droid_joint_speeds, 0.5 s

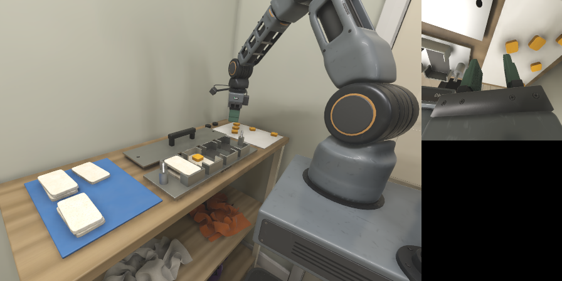R joints 30 30 104 1 46 -54, 455 -227 948, 1 1 -100, 39 -92 -1, 41. Torso joints 523. Base. Camera 110 482 1164, 49 -78 -38, -83 -56 7

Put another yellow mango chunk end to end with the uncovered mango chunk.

[0.14, 0.21, -0.23, 0.01, 0.01, -0.31, 0.57, 0.000, 0.000, 0.000, 0.000]
